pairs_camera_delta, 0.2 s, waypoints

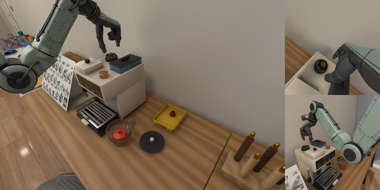R -157 -246 718, 7 78 63, 61 -53 59, 48, tips 19 10 149, 19 101 150, 8 53 81, -13 49 73. Camera 1309, -6 -80 -60

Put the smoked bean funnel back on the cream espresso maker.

position x=+20 y=+13 z=-42 rotation rx=-0.1 ry=-0.1 rz=+0.1 grip=+14 thumb thumb_x=+0 thumb_y=-11 thumb_z=+0 index index_x=+0 index_y=+11 index_z=+0 middle middle_x=+0 middle_y=+0 middle_z=+7 ring ring_x=+0 ring_y=+0 ring_z=+6
